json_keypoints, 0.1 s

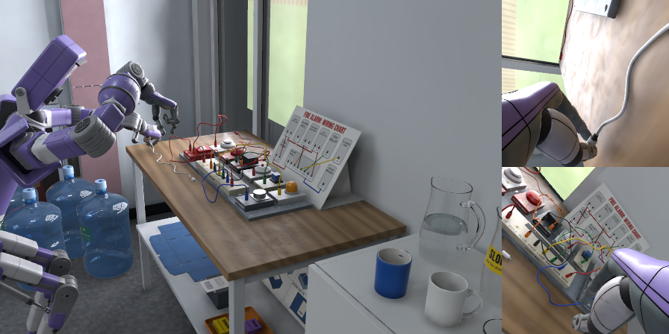R 521 -277 1067, 0 -25 -97, 100 1 0, 6, tips 15 32 125, 16 62 125, 7 43 74, -10 40 66. L 623 319 827, 5 66 -75, -100 4 -2, 0, tips 15 -37 124, 16 -59 126, 7 -44 66, -10 -42 59. Base. Camera 43 -1821 1552, 43 83 -36, 89 -46 1
{"right": {"points": [520.7, -246.4, 1182.9, 507.5, -277.1, 1066.9, 533.8, -276.7, 1066.8], "thumb": [15.1, 31.5, 124.6], "index": [15.7, 62.4, 125.2], "middle": [6.6, 43.3, 73.9], "ring": [-9.8, 40.1, 65.7]}, "left": {"points": [617.6, 240.2, 917.3, 613.1, 319.8, 827.1, 633.0, 318.9, 827.5], "thumb": [15.3, -37.3, 124.2], "index": [15.7, -58.6, 125.6], "middle": [6.8, -44.4, 66.2], "ring": [-10.1, -41.8, 59.1]}, "base": [0.0, 0.0, 0.000]}

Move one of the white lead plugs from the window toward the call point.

{"right": {"points": [520.7, -246.5, 1182.9, 507.3, -277.1, 1066.9, 533.9, -276.8, 1066.8], "thumb": [15.0, 31.6, 124.6], "index": [15.6, 62.4, 125.2], "middle": [6.5, 43.4, 74.0], "ring": [-9.8, 40.0, 65.2]}, "left": {"points": [621.7, 240.1, 907.6, 612.9, 320.5, 818.4, 632.9, 320.2, 818.4], "thumb": [15.6, -41.9, 122.9], "index": [16.0, -54.3, 124.3], "middle": [6.6, -44.4, 65.4], "ring": [-10.1, -41.7, 59.2]}, "base": [-0.2, -0.1, 0.000]}
